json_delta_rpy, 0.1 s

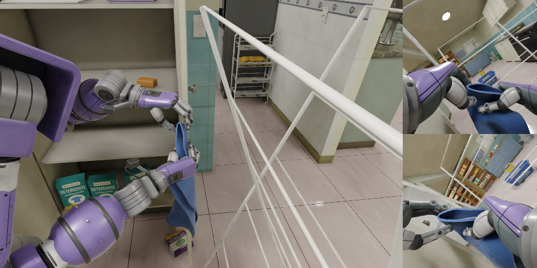R 424 -253 930, 85 53 7, 53 -85 0, 3, tips 16 33 125, 21 50 126, 3 52 126, -12 48 122. L 418 -241 987, 28 -46 -84, -43 73 -54, 22, tips 15 -29 124, 21 -66 125, 4 -66 125, -12 -64 122. Camera -21 -641 1342, 68 51 -54, 60 -80 1

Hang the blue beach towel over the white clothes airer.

{"right": {"grip": 0.00}, "left": {"grip": 0.25, "thumb": {"thumb_x": 0.0, "thumb_y": -1.5, "thumb_z": 0.6}, "index": {"index_x": -0.2, "index_y": 1.1, "index_z": 1.0}}}
